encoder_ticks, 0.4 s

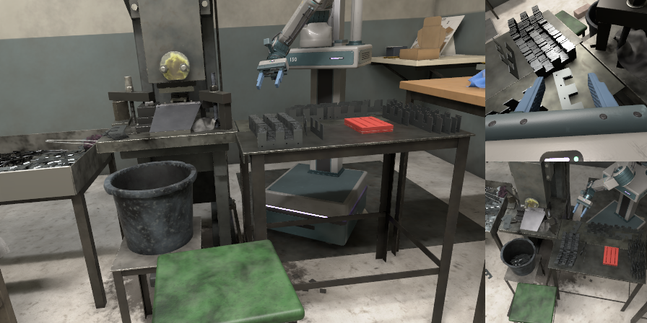R joints -34 69 -44 138 -19 -80 -133, 533 -21 831, 81 14 -57, 11 -99 -9, 63. Torso joints 552. Base. Camera 1737 572 983, -81 -49 -32, -50 87 -5
1658,2831,1546,3622,1837,1135,532,63,552,0,0,2048

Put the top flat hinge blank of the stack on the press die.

1712,2965,1547,3627,1823,886,398,63,552,0,0,2048
